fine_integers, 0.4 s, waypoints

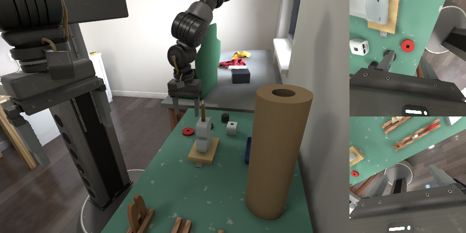R 416 -258 252, 0 0 -100, 0 -100 0, 110. L 369 148 93, -1 1 -100, -97 -24 1, 67. Base. Camera 727 -376 422, -55 69 -48, 81 57 -10
41583,-25841,25169,-31410,-9,16,11000,36941,14765,9335,-24688,19417,225,6711,0,0,0

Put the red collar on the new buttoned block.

41570,-25840,25168,-31413,-10,14,11000,36910,14758,1698,-24598,19430,58,6711,2,0,3
